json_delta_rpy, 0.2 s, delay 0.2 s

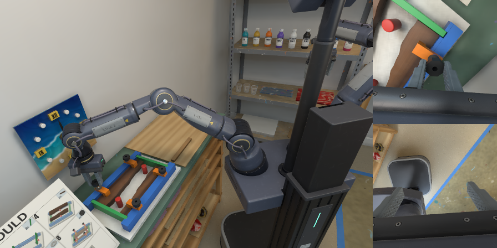R 312 -316 1136, 0 0 -100, 0 -100 0, 110. L 42 783 966, 0 0 -100, 16 99 0, 29. Base. Camera -590 507 1591, 82 -12 -56, -20 -98 -7

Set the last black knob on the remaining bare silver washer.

{"left": {"grip": 0.00}}
